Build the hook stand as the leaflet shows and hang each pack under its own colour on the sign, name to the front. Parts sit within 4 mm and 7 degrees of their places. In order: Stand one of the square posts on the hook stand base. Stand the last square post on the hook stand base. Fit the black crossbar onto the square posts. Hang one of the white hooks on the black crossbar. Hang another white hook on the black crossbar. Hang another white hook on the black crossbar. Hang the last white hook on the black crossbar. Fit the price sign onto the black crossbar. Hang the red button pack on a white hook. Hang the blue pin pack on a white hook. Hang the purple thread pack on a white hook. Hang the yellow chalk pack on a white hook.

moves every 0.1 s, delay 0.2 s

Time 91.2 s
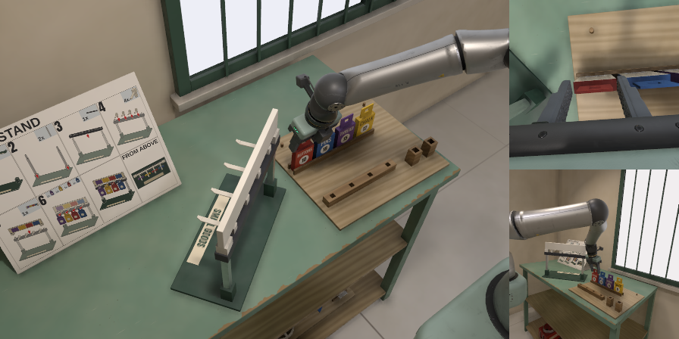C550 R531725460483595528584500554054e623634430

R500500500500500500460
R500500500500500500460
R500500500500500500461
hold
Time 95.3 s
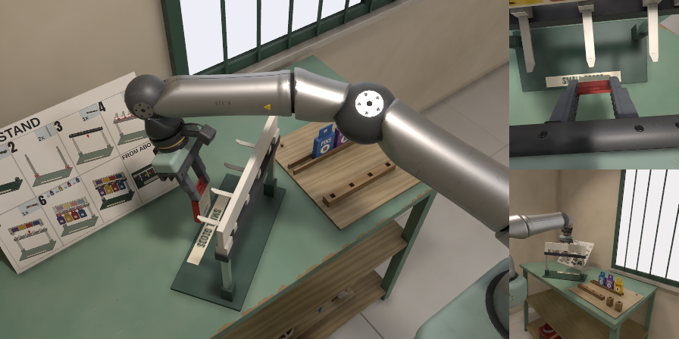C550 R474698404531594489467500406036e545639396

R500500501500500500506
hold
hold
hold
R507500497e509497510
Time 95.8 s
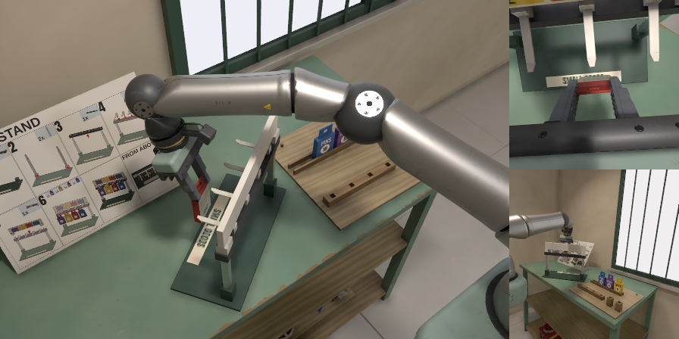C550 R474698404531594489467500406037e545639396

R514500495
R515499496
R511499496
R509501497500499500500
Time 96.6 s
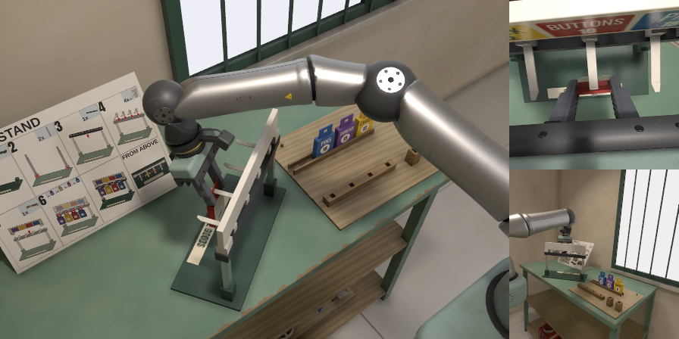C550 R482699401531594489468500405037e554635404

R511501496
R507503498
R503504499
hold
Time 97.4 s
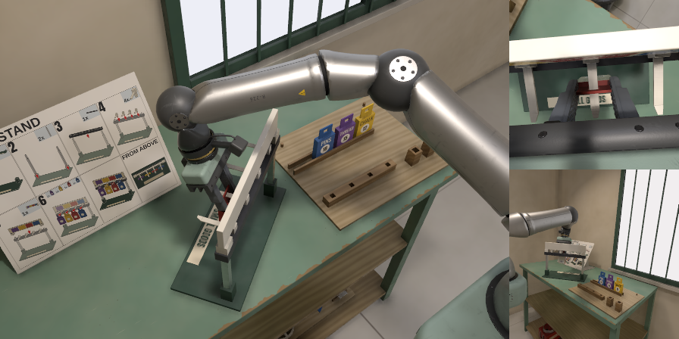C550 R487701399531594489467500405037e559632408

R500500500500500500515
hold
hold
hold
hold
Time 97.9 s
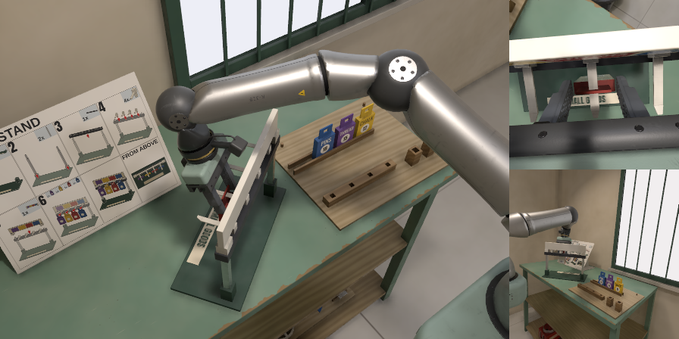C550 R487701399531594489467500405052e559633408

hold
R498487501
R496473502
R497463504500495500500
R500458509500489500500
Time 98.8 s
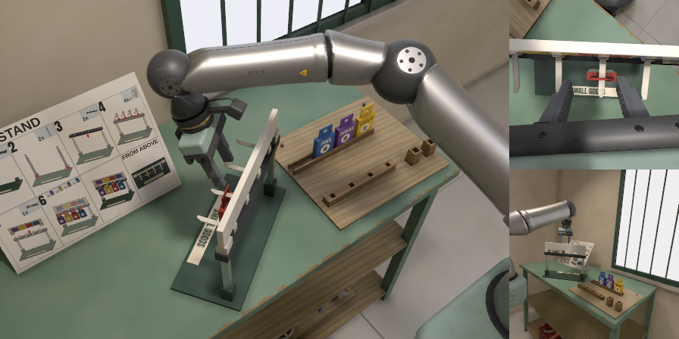C550 R488681404532595495484500401052e559624404

R530486536500470500500
R531490537500470500503
R532493537500470500500
R532496535500469500500
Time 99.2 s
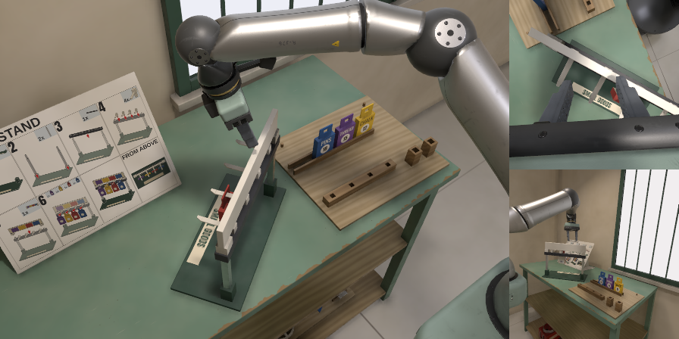C550 R500672420531595509530500404052e572612407

R532503534500470500500
R531510532500470499500
R529516529500470500500
R528521526500470500500e544506514
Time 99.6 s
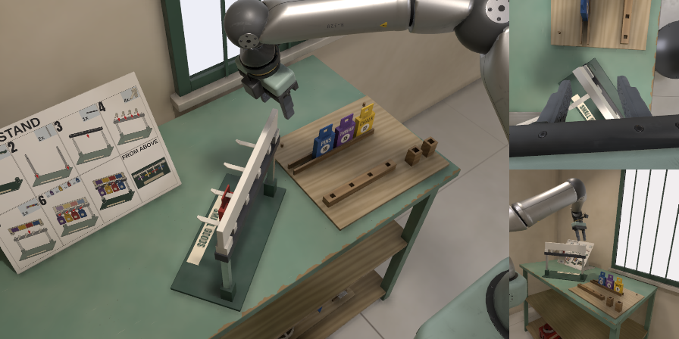C550 R515671436523595523570500428055e591607413

R528525525500470500500e544511515
R527528524500470500500e543513513
R526530522500470500500
R526532521500470500500
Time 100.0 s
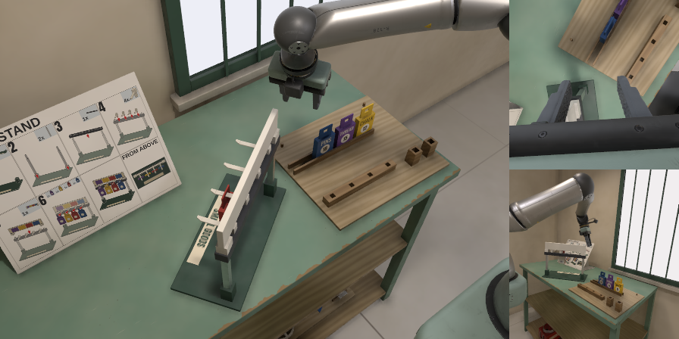C550 R527680448511595531595500468055e610609419

R526533521500470500500
R525534520500470500500
R522536518500471500500e537530508
R519535516500474500500e531531507
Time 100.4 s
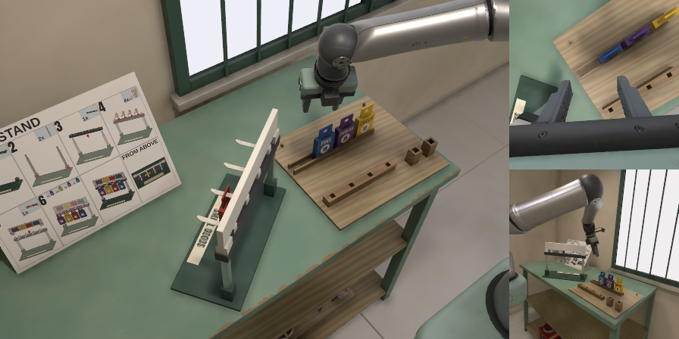C550 R539694458496595532599500514055e628617423

R513528512500481500500e520524505
R506519507500489500500
R502510503500495500500
hold
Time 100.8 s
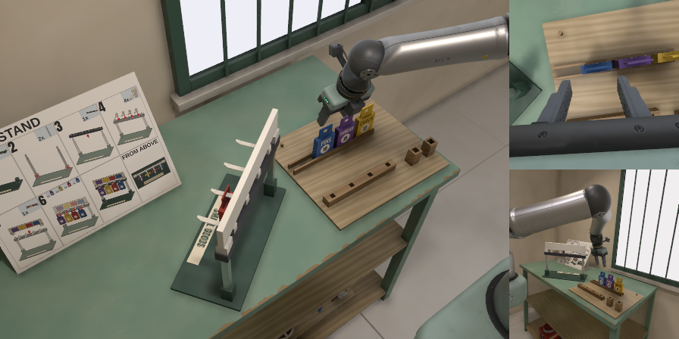C550 R547709465484595528586500551055e641629426

hold
hold
R497511503
R495522506
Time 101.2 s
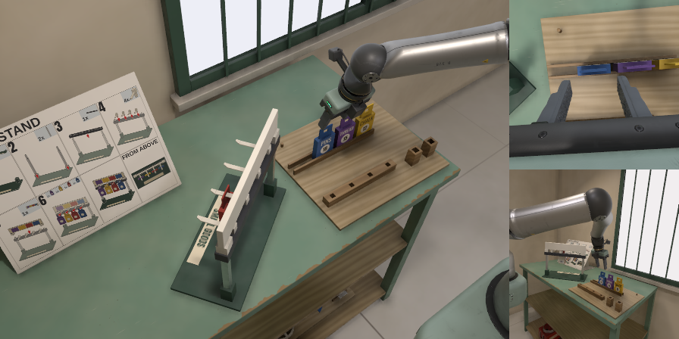C550 R548711466482595527584500555055e642631427

R494526507
R495525507500501500500
R497520506e495515505
R497513504
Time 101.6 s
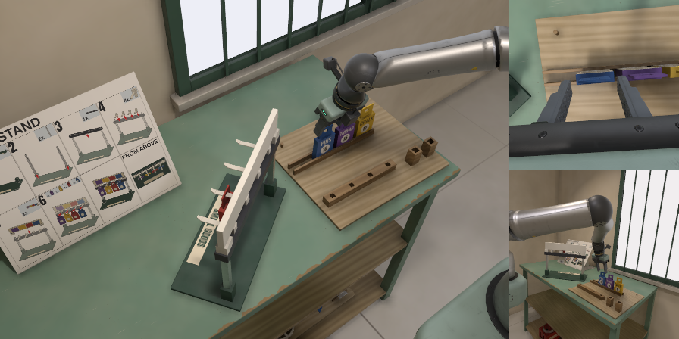C550 R546720468483595527584500554055e639635429

R499507501
hold
hold
R500499501500500500497
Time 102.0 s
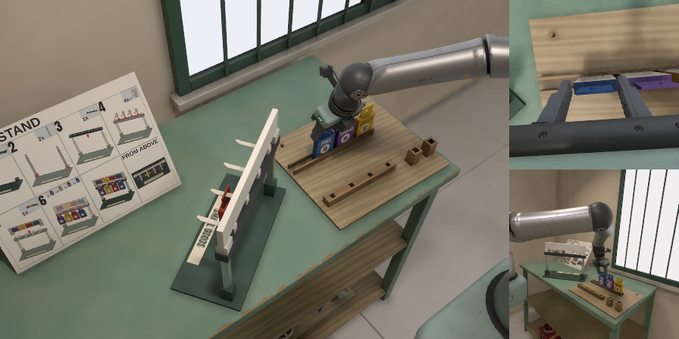C550 R545726469483595527584500554055e637640430

hold
R500500500500500500497
hold
R500500500500500500497
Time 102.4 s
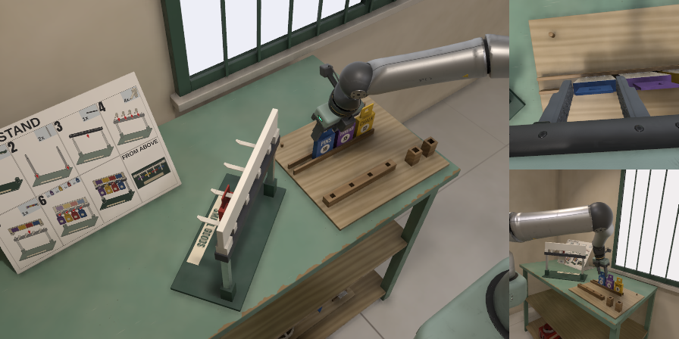C550 R545726470483595527584500554049e637640430

hold
R500500500500500500497
hold
R500500500500500500497
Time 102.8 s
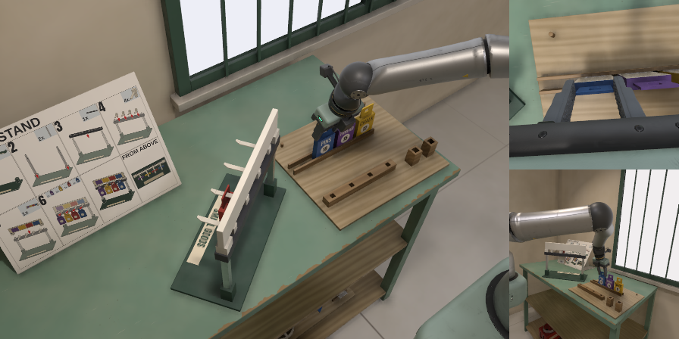C550 R545726469483595527584500554043e637640430

hold
R500500500500500500497
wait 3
R500489500
R498478500500502500500
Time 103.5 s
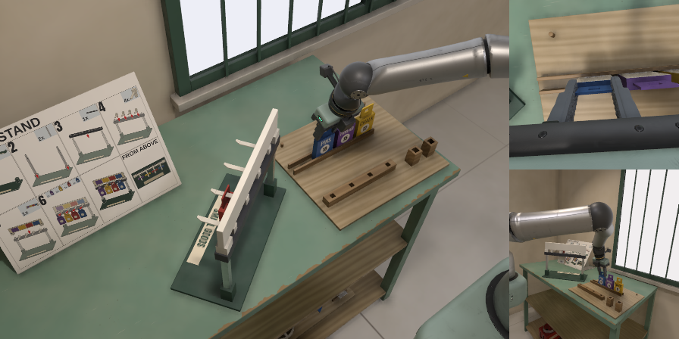C550 R545726469483595527584500554039e637640430

R491473499500509500500
R481471497500516500500e478484499
R469469496500522500500e464485500
R462468495500525500500e453485499
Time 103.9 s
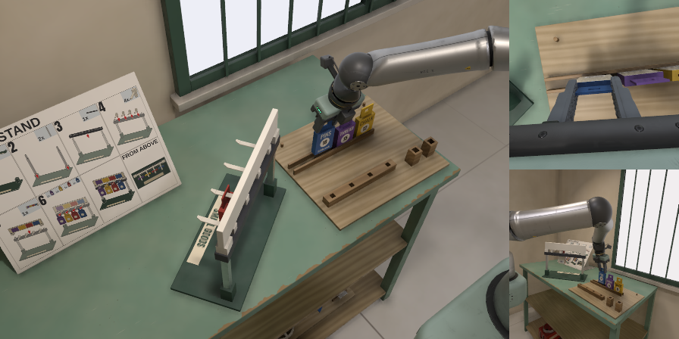C550 R543718469484595528587500548039e635634429

R458469494500525500500e447486497
R457470492500525500500e445489494
R455473490500525500500e442493491
R454477488500526500500e440498488
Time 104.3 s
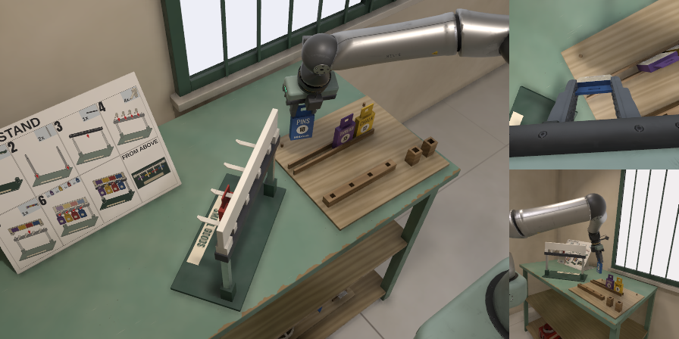C550 R528704467495595532599500514039e616628429

R454482485501526500500e438503485
R453488481501526500500
R453495476500526500500
R454501473500526500500
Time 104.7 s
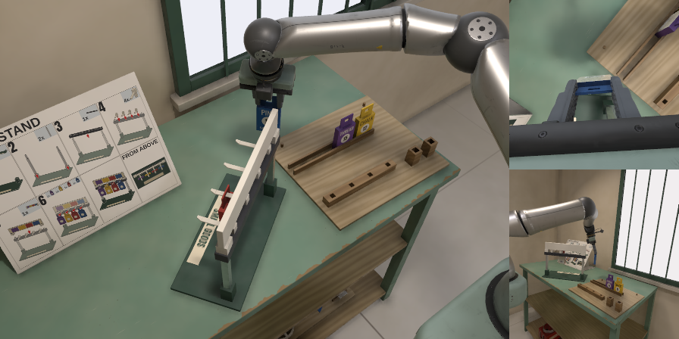C550 R507693462509595531597500474039e590627423

R457506470501525500500
R461510465501525500500
R467510461501525500500
R473508458500526500500
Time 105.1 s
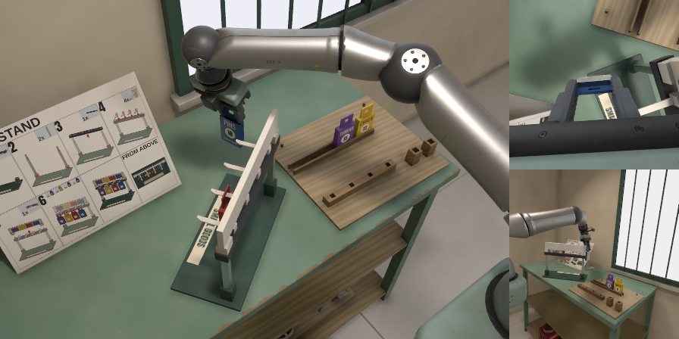C550 R487693450520595525578500438039e562634411

R478506455500526500500
R482505453501526500500
R487503451501527500500
R490502450500527500500
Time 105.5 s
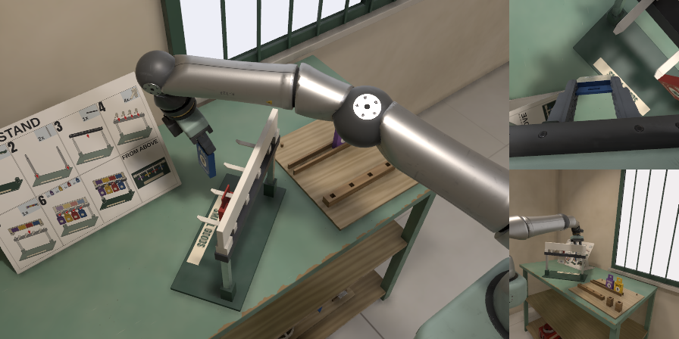C550 R474697431529595515547500412039e544643395

R493502450500526500500
R494502449500526500500
R496500452500526500500
R497500456500525500500
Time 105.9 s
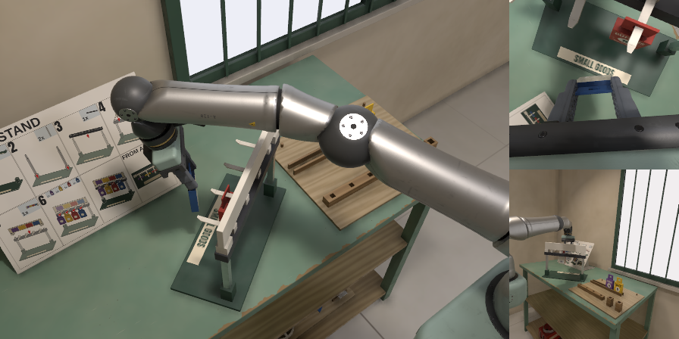C550 R469698408532595503508500400039e539644388

R500500468499519500500
R502500481499513501500
R501500492500507501500
R500500498500502500500
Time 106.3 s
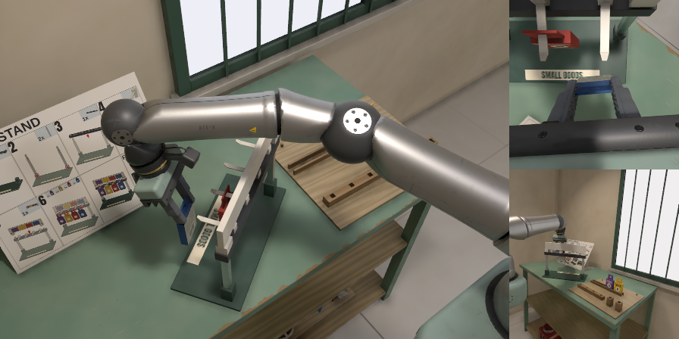C550 R468698390532594492473501404039e540642389

R500500500
hold
hold
hold
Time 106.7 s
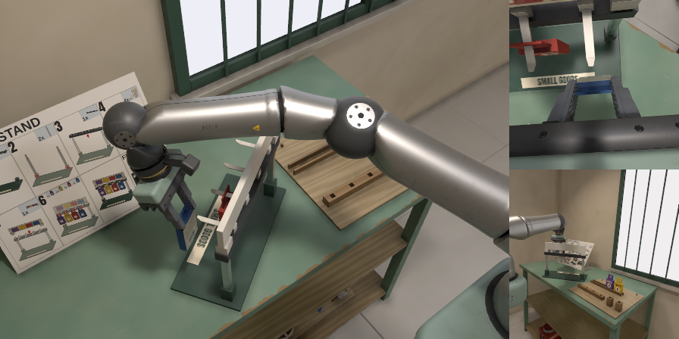C550 R468698387531595490467501406039e541641390

R508500497499500500500
R515500495
R515499496e514494517
R511499495e511497513
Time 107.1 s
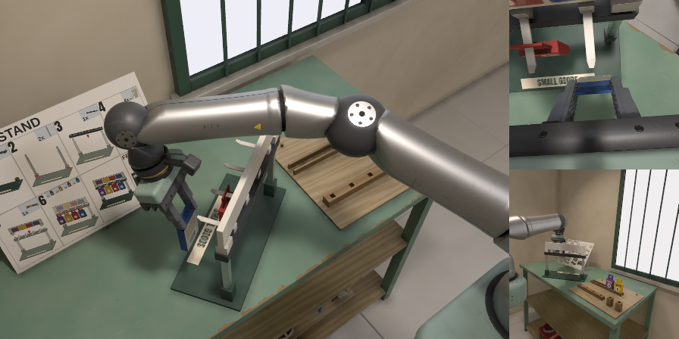C550 R470698387531595489467500406039e542641392

R509501496
R509502497
R509502497
R510501497
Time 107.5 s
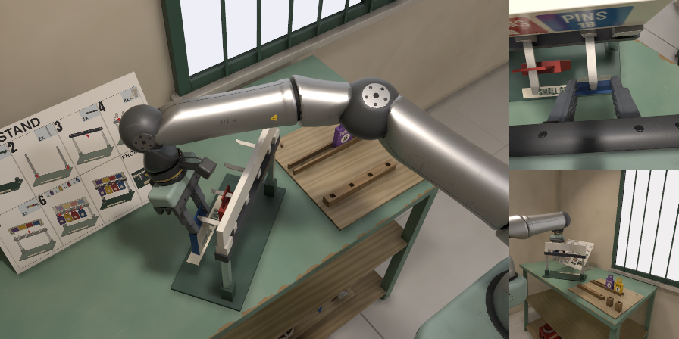C550 R475698385531595489467500406039e547639398

R511501496
R511502496
R507503497
R503504499
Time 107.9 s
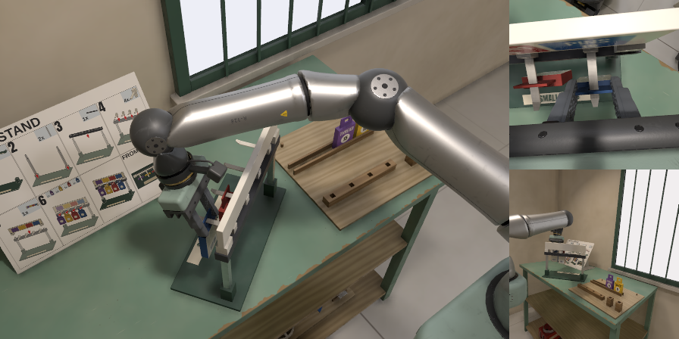C550 R480699383531595489467500406039e551637402

R501503500
hold
hold
R500500500500500500513
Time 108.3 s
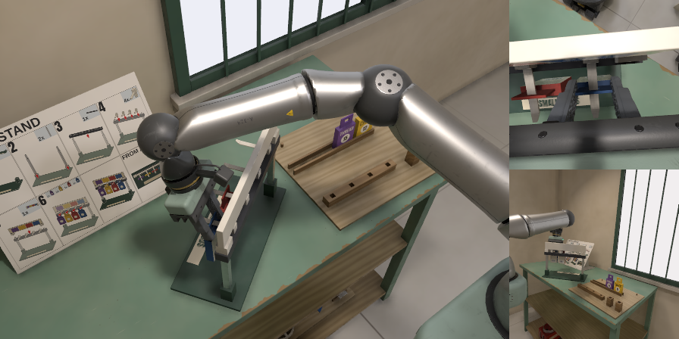C550 R482701383531595489467500406039e553637404

hold
hold
hold
hold
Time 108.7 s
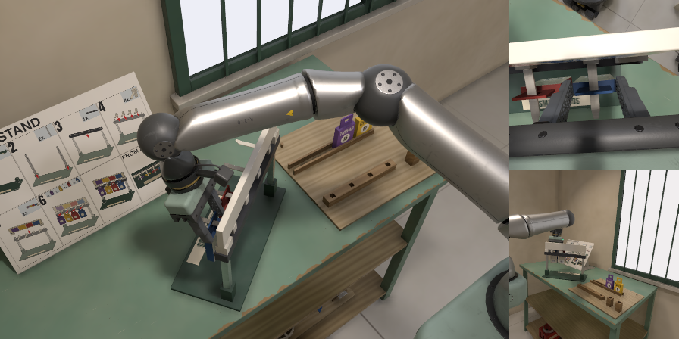C550 R482701383531595489467500406052e553637404

hold
R498486501
R496471502500499500500
R498461506500495500500
R503458511499490500500e504475492
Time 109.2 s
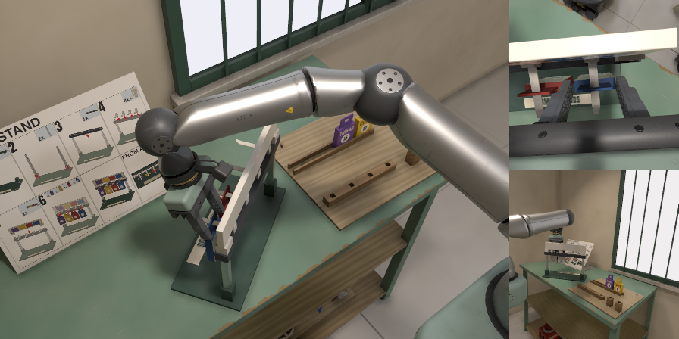C550 R481696383531595489467500406052e553636403

R514460521499484501500e514466497
R525466530499479501500e524466505
R532475536499476501500e531473513
R535482537499475501500e536473513
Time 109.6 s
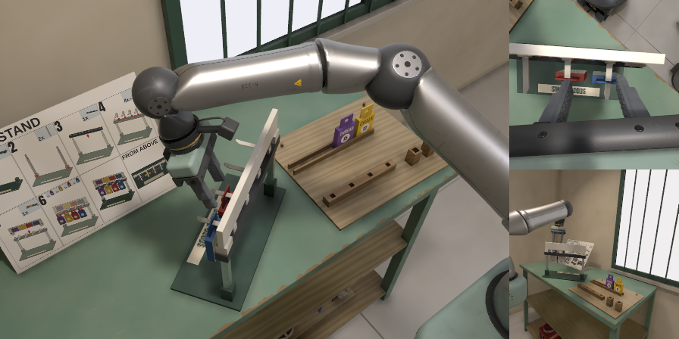C550 R485679390531595494486499401052e555624400

R537488538499475500500e538475513
R538492538499474500500e540483516
R537497539499473501500e543489518
R537501539499472501500e544493518
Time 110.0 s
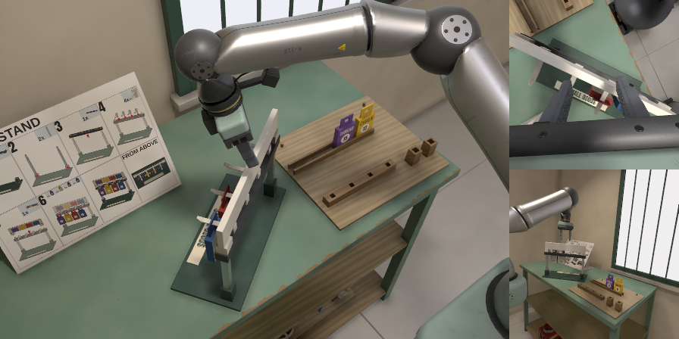C550 R501671407530595505525497403052e571612406

R538505538499471501500e545496517
R537509537499471501500e546499516
R536513537499471501500e546503515
R534516537498471501500e546507515
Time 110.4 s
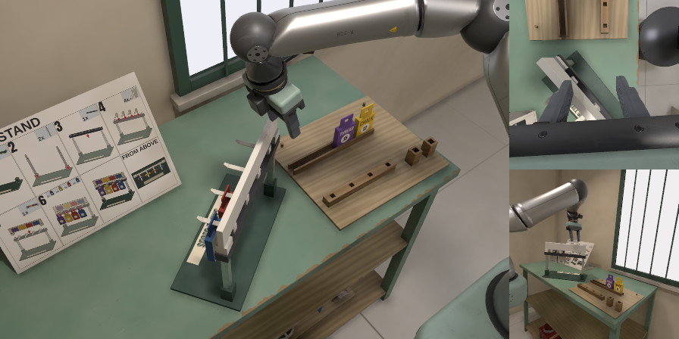C550 R518673424524596516564497423052e591609414

R533518537498472500500e545512514
R533520537499472501500
R531522536499472501500
R531524536499472501500
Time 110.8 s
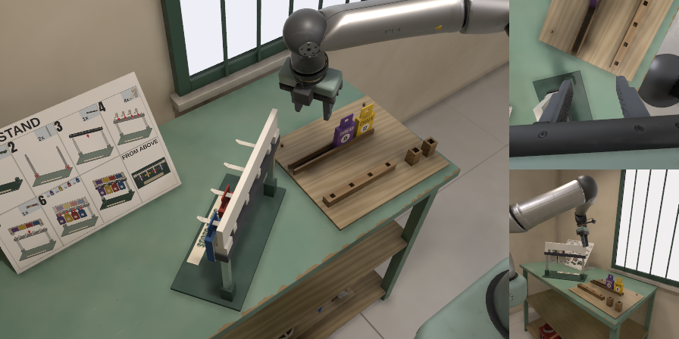C550 R533680441514596522591496458052e612612421

R529526535499472501500e541524508
R529526535499472501500e539527507
R528527534499472501500e536528505
R527528534499472501500e533529503
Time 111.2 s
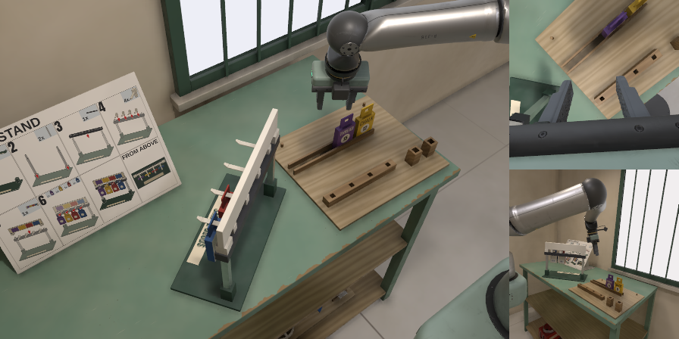C550 R547691457502597524600498501052e631620425

R525530532499473501500e528530502
R522531528499476501500e522529502
R514526519500483500500e514523502
R507518511500489500500
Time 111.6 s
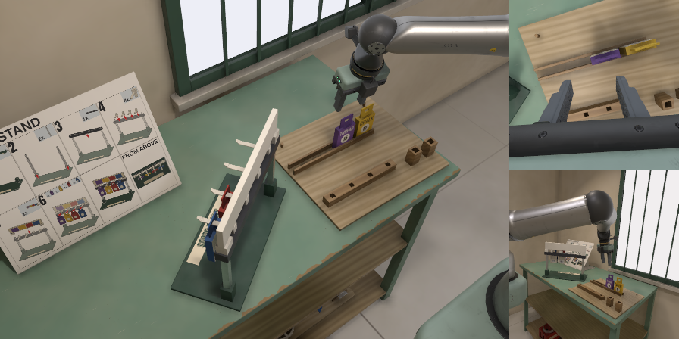C550 R557702470492597521593499538052e646633426

R502510504
hold
R500500500501500500500
hold
